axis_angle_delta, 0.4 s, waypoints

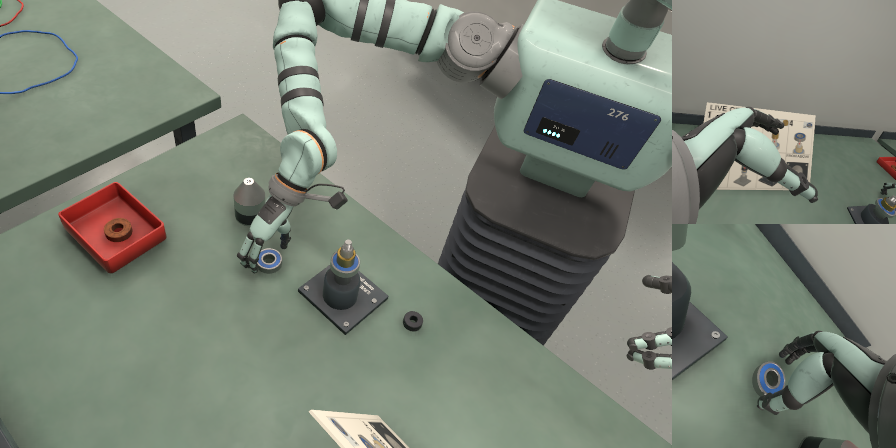R 486 -403 27, 0 0 -100, 95 -32 -1, 58, tips 13 4 104, 20 75 105, 5 74 105. L 563 96 349, 0 -84 -55, -100 5 -8, 81, tips 13 10 103, 18 -89 104, 3 -89 105. Base. Camera 993 -79 806, -61 -25 -75, -46 88 8

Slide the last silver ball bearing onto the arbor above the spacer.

right position: 0.0 0.0 -1.4; gripper: 5.8; thumb: 0.0 0.0 0.0; index: 0.0 0.0 0.0; middle: 0.0 0.1 0.0
left position: 0.0 0.0 0.0
